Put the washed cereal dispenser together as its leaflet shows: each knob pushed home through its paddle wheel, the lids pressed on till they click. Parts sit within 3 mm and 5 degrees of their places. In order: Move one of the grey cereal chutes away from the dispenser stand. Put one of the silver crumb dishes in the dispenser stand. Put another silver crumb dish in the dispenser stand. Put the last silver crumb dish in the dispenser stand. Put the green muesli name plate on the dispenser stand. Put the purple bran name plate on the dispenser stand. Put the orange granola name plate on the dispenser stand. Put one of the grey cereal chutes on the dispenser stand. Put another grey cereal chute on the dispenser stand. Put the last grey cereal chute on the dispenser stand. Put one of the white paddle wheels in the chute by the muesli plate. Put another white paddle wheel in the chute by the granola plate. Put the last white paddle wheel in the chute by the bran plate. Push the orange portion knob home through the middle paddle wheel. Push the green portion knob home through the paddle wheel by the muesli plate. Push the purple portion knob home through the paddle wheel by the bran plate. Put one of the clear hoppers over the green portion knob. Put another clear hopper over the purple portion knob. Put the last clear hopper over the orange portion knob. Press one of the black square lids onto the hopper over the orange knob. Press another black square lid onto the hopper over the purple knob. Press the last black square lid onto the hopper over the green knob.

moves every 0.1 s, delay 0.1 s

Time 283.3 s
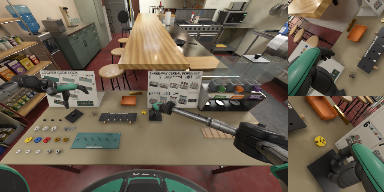C546 R521655353499600499462500593019t515528624i524561625m507562626r491540559l479540554e589576276 L401602343500600499457499410096t515517620i521389621m504389623r488388619l472391599e374550240 E500545

Lt500496502i502504502m501503501r500555489l502535508
Lt500496502i502504502m502504502r502565459l506564488
Rr500501499l500501499 Lt500497502m501503502r503542451l506556462
Ll502529456
hold
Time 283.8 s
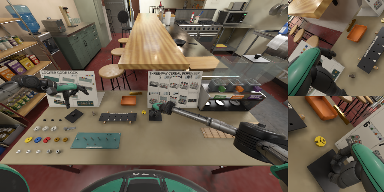C546 R521655353499600499462500593019t515528624i524561625m507562626r490541557l478541552e589576276 L401602343500600499457499410096t515513623i524394624m506393625r490460576l477461577e374550240 E500545

Rr500502499 Lr500500494
R500497500 L499501500500499500500t500497501i500507501m500503500l501500497
R500487500 L491509502500493500500t500492501i500513501m500509500r500500497
R501474500 L482517503500486500500t500487501i500515501m500513500
R504463497 L477522504500482500500t500487500i500513500m500513500
